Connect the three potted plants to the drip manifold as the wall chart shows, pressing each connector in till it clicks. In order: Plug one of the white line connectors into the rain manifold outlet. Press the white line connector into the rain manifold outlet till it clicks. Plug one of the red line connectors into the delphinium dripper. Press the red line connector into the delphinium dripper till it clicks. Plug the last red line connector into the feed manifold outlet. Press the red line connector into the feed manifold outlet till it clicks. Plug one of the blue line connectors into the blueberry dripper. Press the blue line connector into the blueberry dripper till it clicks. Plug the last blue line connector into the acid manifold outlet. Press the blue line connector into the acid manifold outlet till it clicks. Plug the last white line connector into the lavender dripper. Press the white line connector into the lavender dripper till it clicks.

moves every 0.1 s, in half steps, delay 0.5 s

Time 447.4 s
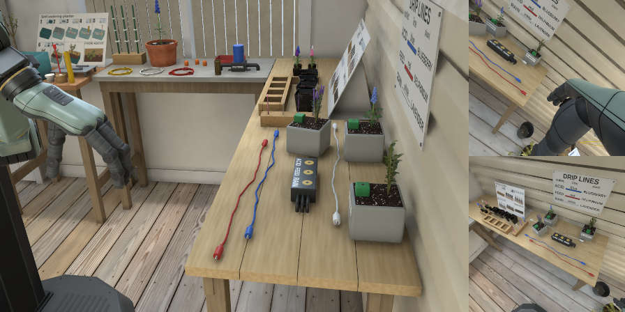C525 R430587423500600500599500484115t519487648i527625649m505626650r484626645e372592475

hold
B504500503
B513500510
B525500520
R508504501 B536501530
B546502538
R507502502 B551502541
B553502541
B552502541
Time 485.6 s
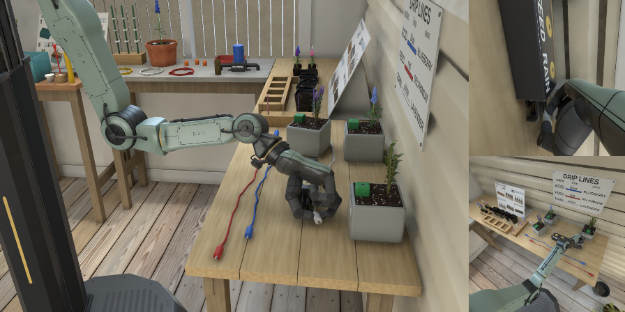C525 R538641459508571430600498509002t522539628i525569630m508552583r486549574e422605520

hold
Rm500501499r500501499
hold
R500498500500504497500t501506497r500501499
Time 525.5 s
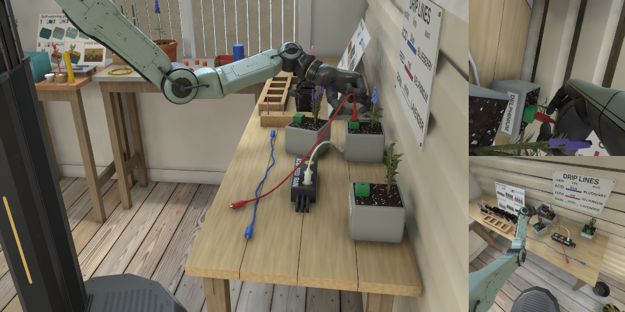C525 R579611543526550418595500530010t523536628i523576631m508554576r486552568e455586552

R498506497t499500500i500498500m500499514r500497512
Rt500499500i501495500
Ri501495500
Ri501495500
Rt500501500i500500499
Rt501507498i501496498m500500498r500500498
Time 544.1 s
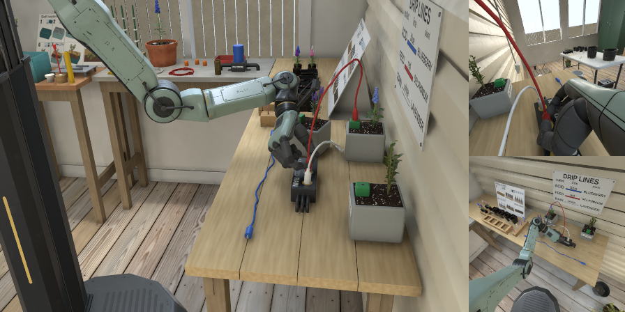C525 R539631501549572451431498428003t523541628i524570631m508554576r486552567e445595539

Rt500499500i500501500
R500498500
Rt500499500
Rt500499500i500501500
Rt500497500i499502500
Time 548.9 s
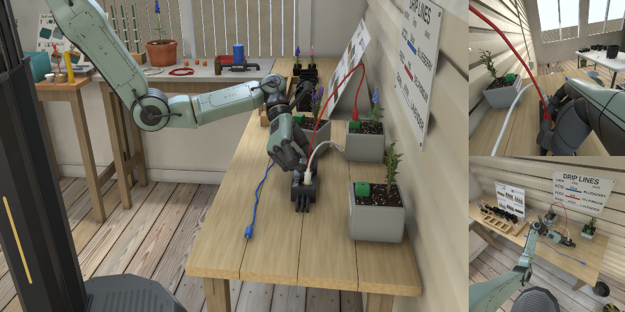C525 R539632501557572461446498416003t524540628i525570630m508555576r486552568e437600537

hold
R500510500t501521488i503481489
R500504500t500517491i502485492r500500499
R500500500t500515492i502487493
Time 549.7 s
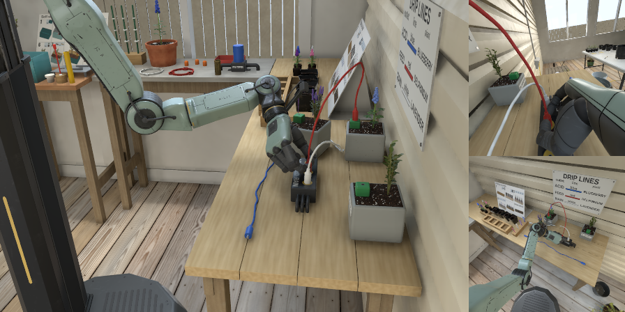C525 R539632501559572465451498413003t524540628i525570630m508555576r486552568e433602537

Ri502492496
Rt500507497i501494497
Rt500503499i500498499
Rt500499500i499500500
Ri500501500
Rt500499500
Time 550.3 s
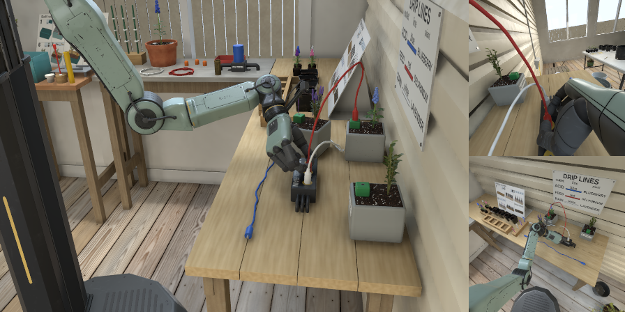C525 R539632501559573465451498413003t523540629i525570630m508555576r486552567e433602537

R500500500t500499500i500501500
Rt501497500i500503500
Rt501493499i499508499m500499504r500498504
Rt500493501i499509500m500498508r500498506
Rt499497500i499506500m500498509r500499506
Rm500499508r500499507
Rm500500506r500499506
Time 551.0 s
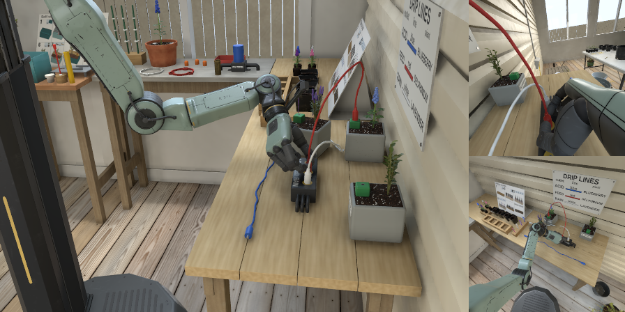C525 R539631501559573465451498413006t523538629i524572631m508555576r486552567e433602536

Rr500498505
Rr500499503
hold
hold
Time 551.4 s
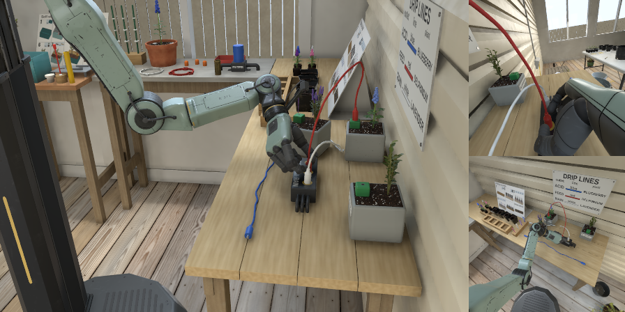C525 R539631501559573465451498413016t523531629i523580630m508552583r486550572e433602536

R494498502497496502500
R489494505493490508500
R479486508491480514500
R472476506485472521500
R466464495481468524500
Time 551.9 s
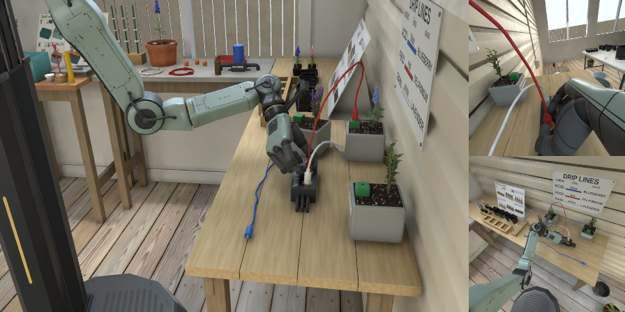C525 R539631501559573465451498413015t522532629i523581630m508552589r486548579e433602536

R465452483482466526500
R468448474480466527500
R471450464478468528500
R471462454478468528500
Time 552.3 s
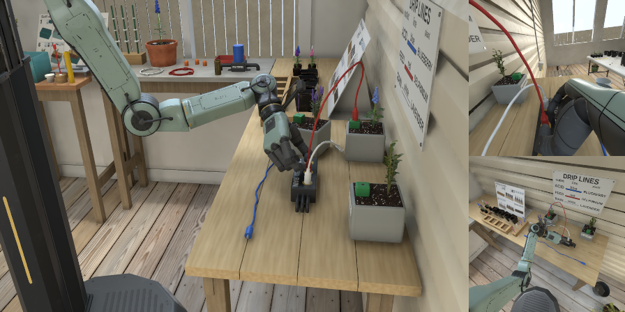C525 R537630502558575467459491409015t522532629i523581630m508552589r486548579e429603536

R469476448478468528500
R467496445478470528500
R469514444478472528500
R470526445478472531500
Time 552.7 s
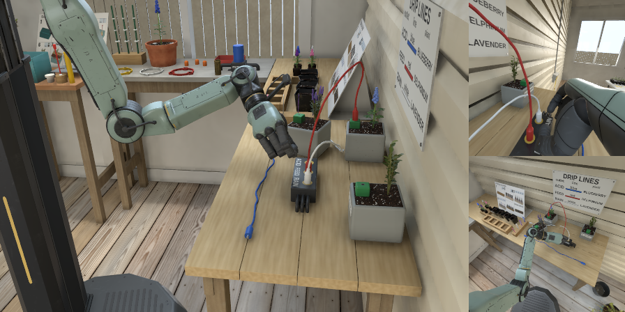C525 R529621499550581470487473405015t522532629i523581630m508552589r486548579e418607534

R471534450479470533500
R472536451479472533500
R471534450479472533500
R469530448479472533500
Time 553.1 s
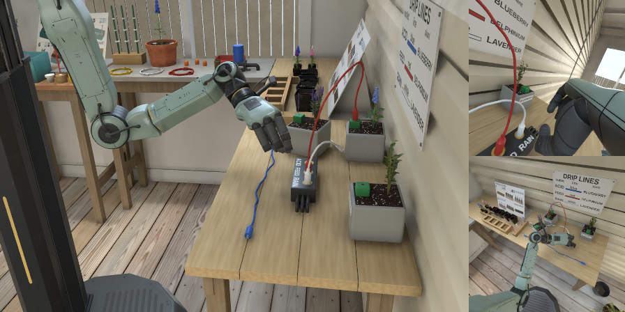C525 R522615488539586467517458411015t522532629i523581630m508552589r486548579e409609531

R469528448481474531500
R468524446482474533500
R467520445482474536500
R469518448483474537500
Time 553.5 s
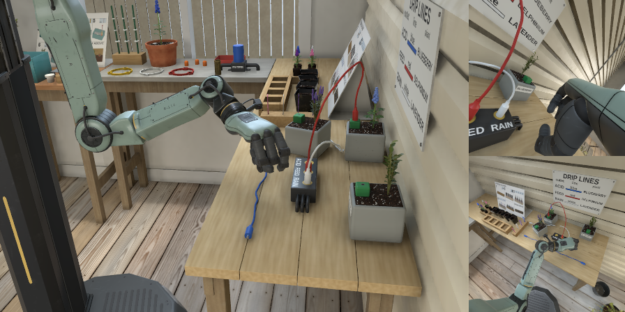C525 R515622476525588461547453425015t522532629i523581630m508552589r486548579e401610529

R472518451483474537500
R477518458483474537500
R481522467486476538500
R487524479488480534500
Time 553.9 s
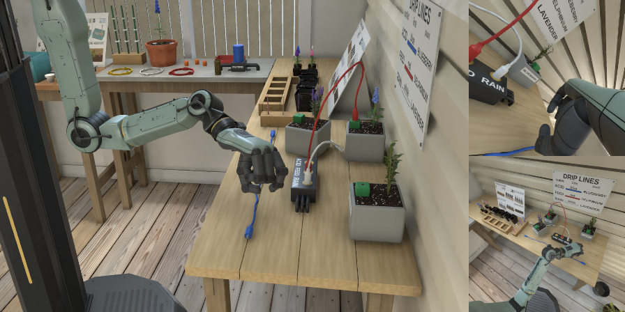C525 R507628464511587452572459444015t522532629i523581630m508552589r486548579e396610529

R495524489490482527500
R499516496493488520500
R500510500497492512500
R501506502499496506500
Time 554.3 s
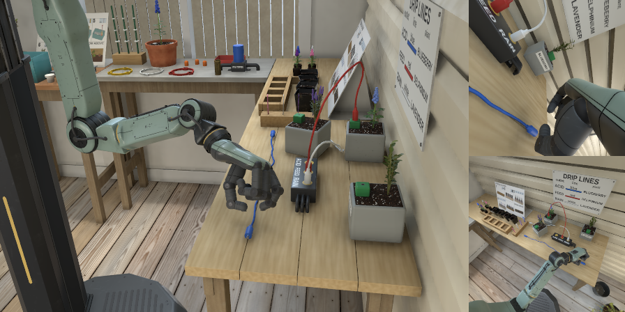C525 R501632453498581441591477465015t522532629i523581630m508552589r486548579e396610529

hold
hold
R500510500
R500520500
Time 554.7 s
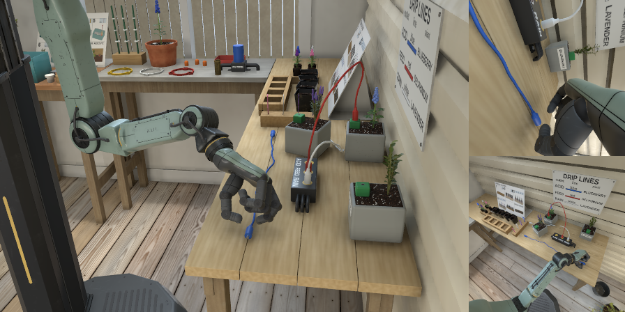C525 R498637449489575434598495479015t522532629i523581630m508552589r486548579e399610527

R500524500
R500522500
R500518500501500502500
R500512500
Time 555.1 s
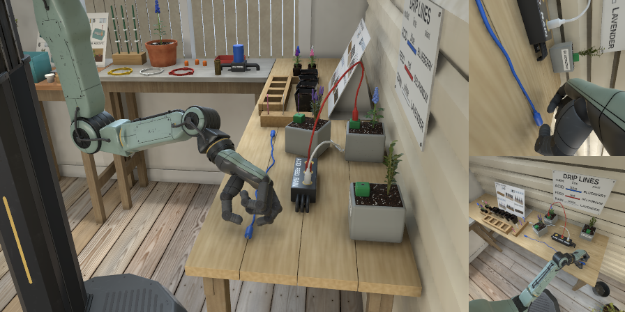C525 R499637450488574434598498481015t522532629i523581630m508552589r486548579e399610527

R500504500
hold
Rt500502500i500498500
Rt500505500i500495500
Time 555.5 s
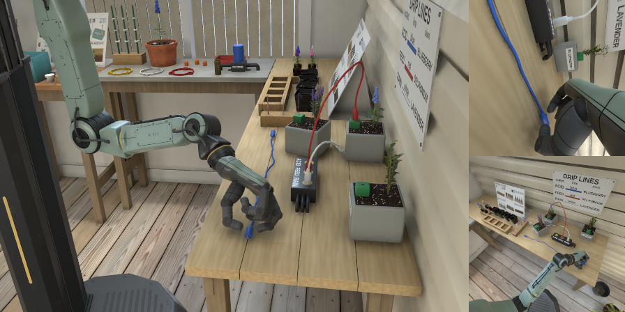C525 R499642450488574434598498480015t522532629i523581630m508552589r486548579e399610527

hold
Ri501495500
Ri501495500
Rt500501500
Rt500501500i500495500
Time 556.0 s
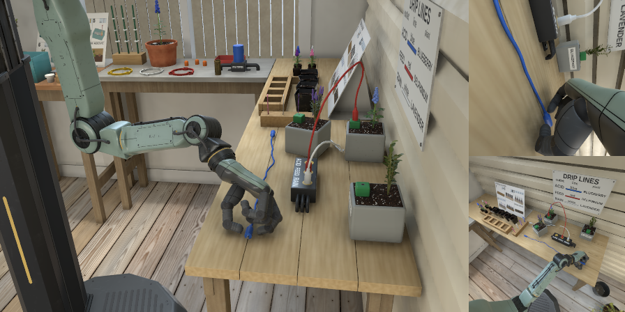C525 R499643450488574434598499480014t522533629i523580630m508552589r486548579e399610527

Rt500502500i500495500
Rt500503500
Ri500495500
Rt500501499i500498499
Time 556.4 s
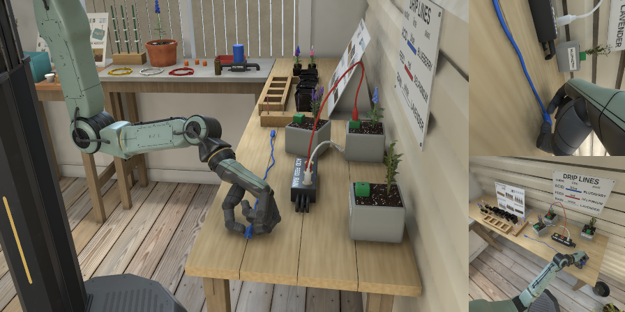C525 R499643450488574434598498480007t522537629i524575630m508552589r486548579e399610527

Rt501504497i501495497m500500497r500500498
Rt502509495i502491495m500500496r500500496
Ri502491495
R498502501t501510496i502490496m500500496r500500496
